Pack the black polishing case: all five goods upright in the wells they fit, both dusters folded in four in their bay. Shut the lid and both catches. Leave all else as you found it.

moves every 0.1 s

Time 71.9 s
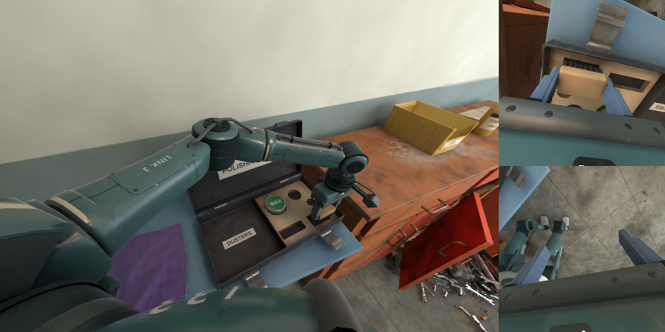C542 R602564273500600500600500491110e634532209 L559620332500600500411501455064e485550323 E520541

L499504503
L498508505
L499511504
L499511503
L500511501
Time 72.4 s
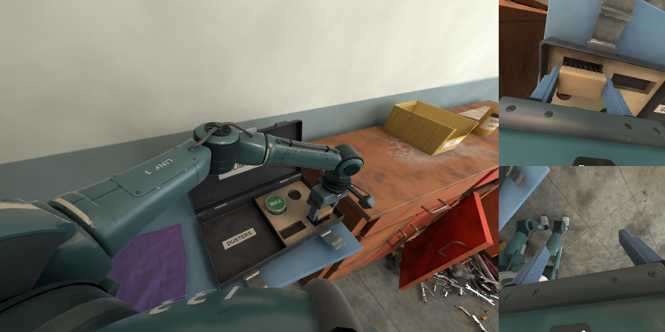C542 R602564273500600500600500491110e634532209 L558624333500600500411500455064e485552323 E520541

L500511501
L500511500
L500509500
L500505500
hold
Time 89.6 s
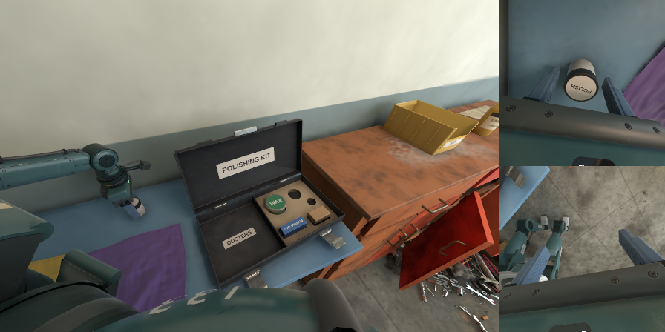C542 R602563273500600500600500491110e634532209 L405628342500600500548500412068e376543280 E520541

hold
hold
L500500500
L500500500500500500471
hold
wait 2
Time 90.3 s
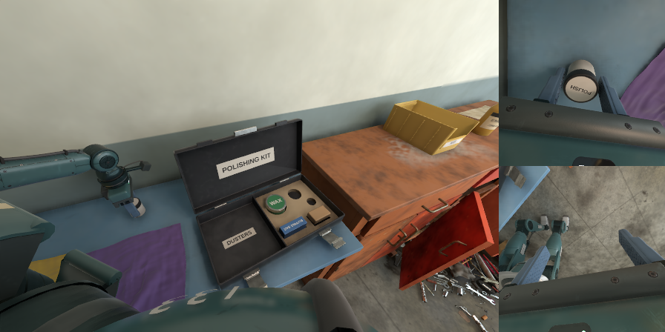C542 R602563273500600500600500491110e634532209 L405628342500600500548500412048e376543280 E520541

hold
hold
L500499500
L501491501
L501480501
L503466501
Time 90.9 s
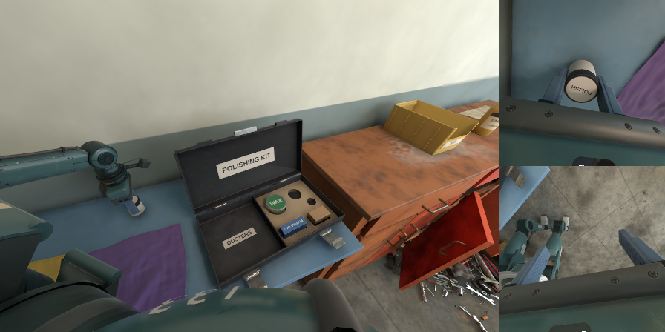C542 R602563273500600500600500491110e634532209 L405624342500600500548500412045e376543279 E520541

L507455501
L512449502e500502496
L515448502e501503502
L518449503
L522451504
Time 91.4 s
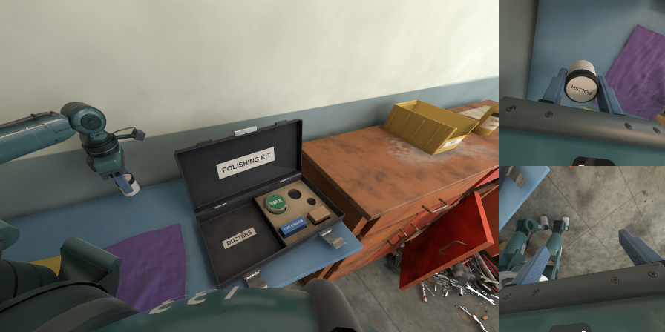C542 R602563273500600500600500491110e634532209 L412598343500600500548500412045e375543278 E520541

L526452504
L528453504500501500500
L530455505
L532457506
L535459506
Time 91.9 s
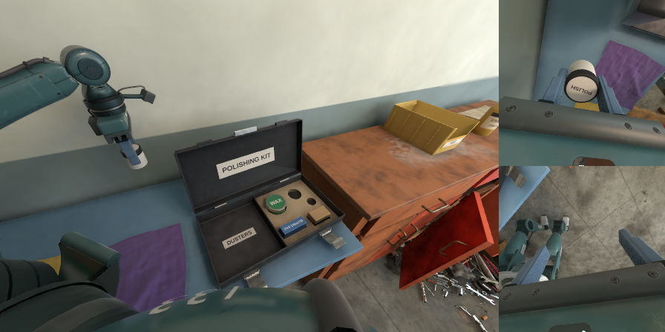C542 R602563273500600500600500491110e634532209 L427573346500600500547500412045e380538290 E520541

L537461505e520480531
L540463505e523477531
L543467505e526475530
L546473506e529478530
L549478506e532480529
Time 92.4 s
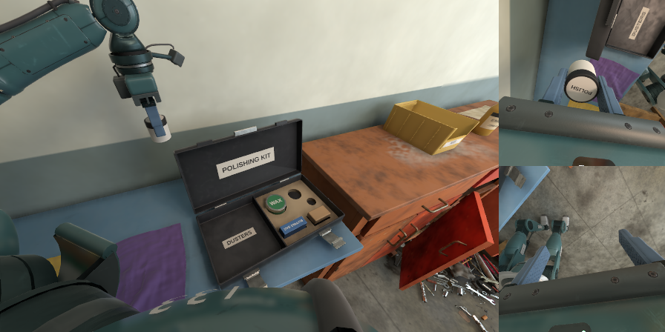C542 R602563273500600500600500491110e634532209 L449555349500600500547500412045e393526307 E520541

L552486505e535482528
L553493505e536483525
L553502504
L553510504
L551517504500501500500
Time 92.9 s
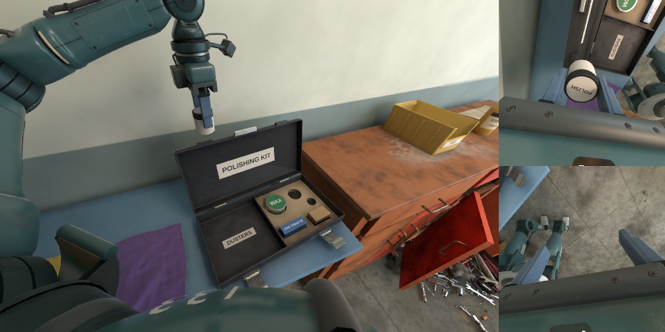C542 R602563273500600500600500491110e634532209 L478553351500600500547500412045e413519320 E520541

L550521504
L548525504
L547528504e537504514
L546530505e537506512
L545530505e539509511
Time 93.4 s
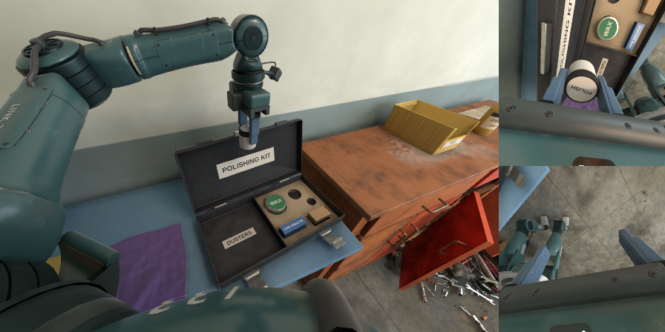C542 R602563273500600500600500491110e634532209 L504567353500600500546500411045e433521328 E520541

L544532505500500499500e538512509
L543533505e540513507
L541535505
L540536506
L538538506
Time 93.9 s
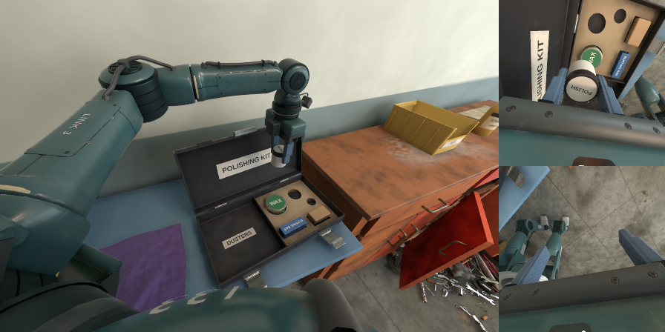C542 R602563273500600500600500491110e634532209 L526585355500600499547499411045e455529332 E520541

L535540506
L531544505
L527547505e532525494
L519548504501501500500e525524493
L511545503e518523494
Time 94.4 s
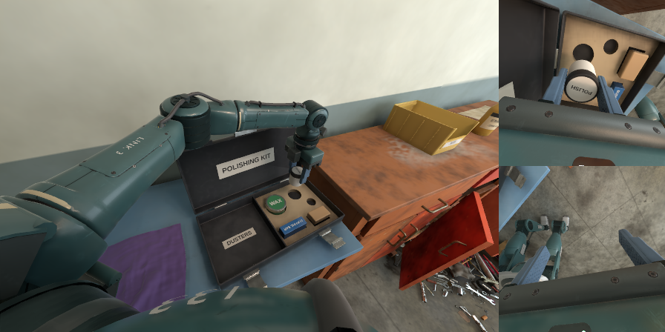C542 R602563273500600500600500491110e633532209 L542609357500600500546500411045e473542329 E520541

L504535502
L501523501500500499500
L500511500
hold
hold
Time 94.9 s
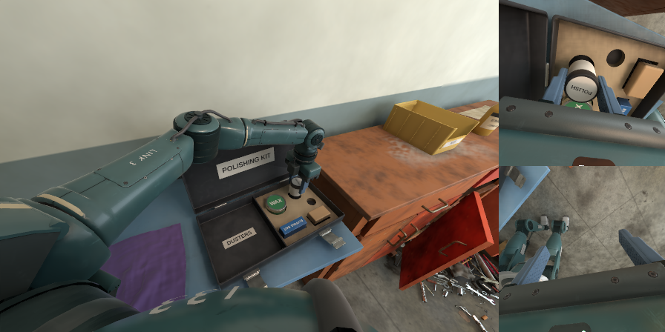C542 R602563273500600500600500491110e634532209 L543620358501600500546499411045e476548328 E520541

L499504501
L499509501
L500512500
L500511500
L500511500
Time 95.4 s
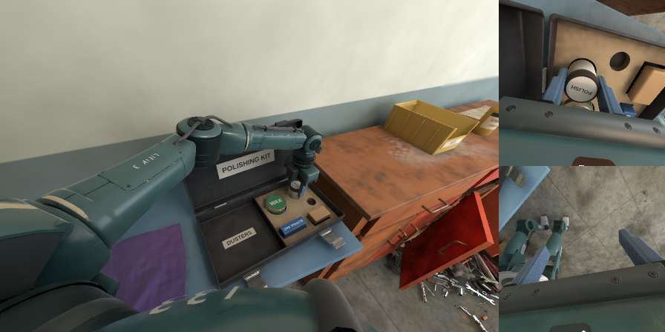C542 R602563273500600500600500491110e634532209 L543625358501600500546500411045e477551327 E520541

L500510500
hold
L500501500
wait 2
L500500500500500500510
L500500500500500500509
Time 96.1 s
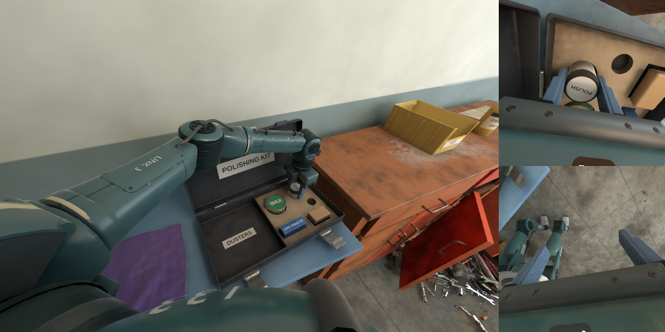C542 R602563273500600500600500491110e634532209 L543627358501600500546500411045e477553327 E520541

hold
hold
L500499500
hold
L500494500
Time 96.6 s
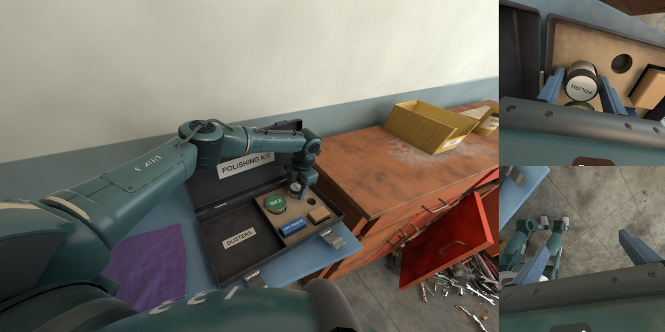C542 R602563273500600500600500491110e634532209 L543627358501600500546500411054e477553327 E520541

L499485500
L495472497
L487461493e477473510
L476457487
L467459482
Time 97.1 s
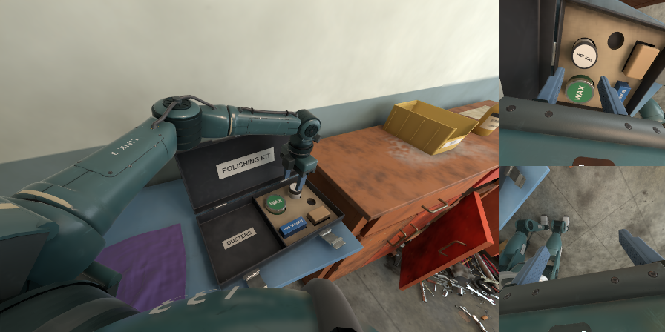C542 R602563273500600500600500491110e634532209 L536609354501600500546500411054e467543331 E520541

L460464479
L456469478
L453473477e448482499
L451477477500500500500e447483495
L450480478e447487491
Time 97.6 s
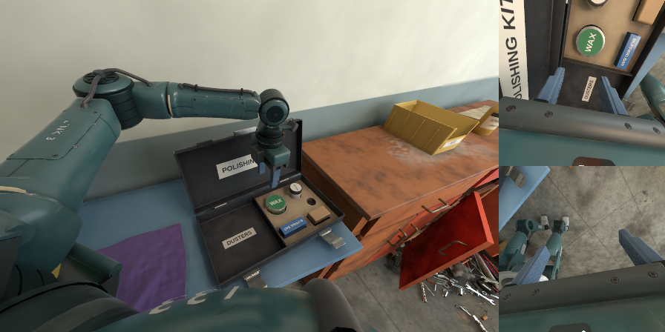C542 R602563273500600500600500491110e634532209 L512594343502600501546500411054e440532332 E520541

L449482479e446491487
L447484480e447494483
L446486481
L446488482499499500500
L445491483
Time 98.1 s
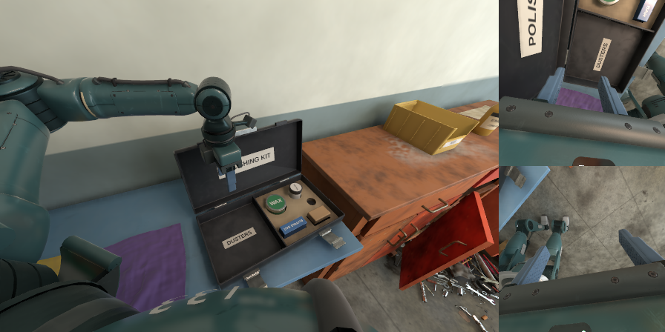C542 R602563273500600500600500491110e634532209 L484586333502600501547500411054e411529322 E520541

L444494485500500500500
L443496487
L443499488
L443502490
L442504492500500500500
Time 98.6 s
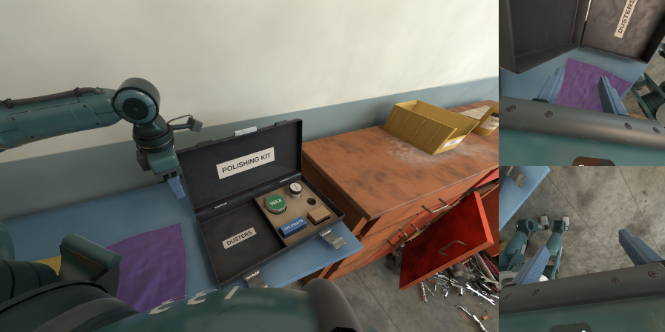C542 R602563273500600500600500491110e634532209 L454585326503600501546500411054e386536299 E520541

L442505493
L443507494
L443509495e483517446
L443510496500500500500e489518449
L444511496e492517450
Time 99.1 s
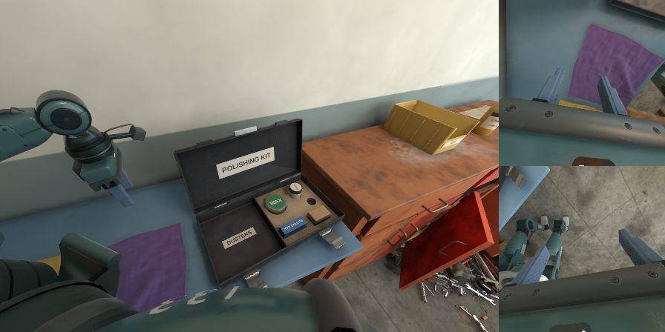C542 R602563273500600500600500491110e634532209 L423589323504600501546499411054e373545269 E520541

L444512496e496513455
L444512496e499510461
L444512495500499500500e501508466
L444513494e502506470
L444513494e503505476
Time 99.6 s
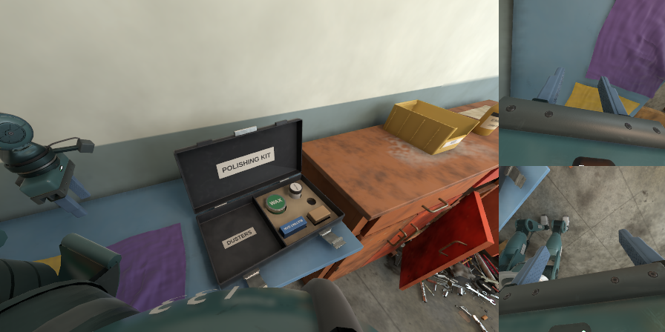C542 R602563273500600500600500491110e634532209 L393596320505600501547499412054e373551249 E520541

L445512493
L445512491
L445512488501500500500e503502484
L445511487e503505487
L445511486
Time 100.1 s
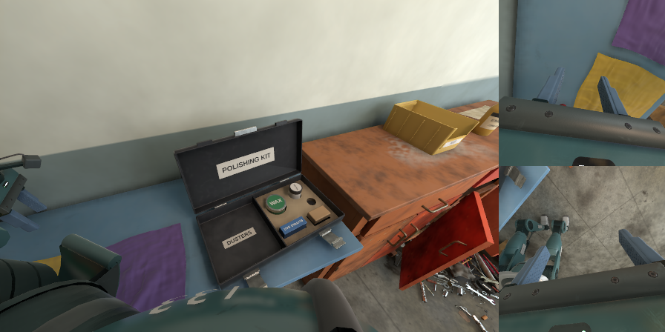C542 R602563273500600500600500491110e634532209 L364602315505600502547499412054e374552240 E520541

L446510485
L446510482
L446509481
L447509480501500500500e499502506
L449510480
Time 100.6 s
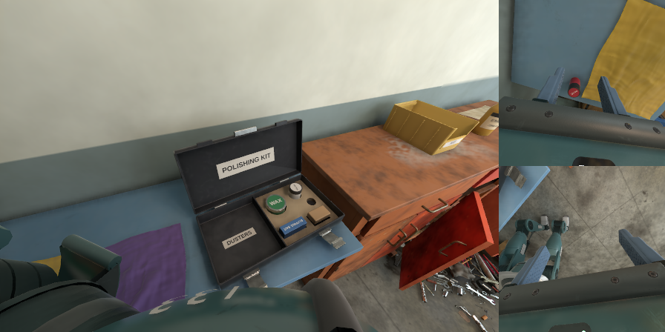C542 R602563273500600500600500491110e634532209 L335607304506600503547500412054e374552240 E520541

L451511480
L460511484
L475511490500500500500
L488509496
L495504499
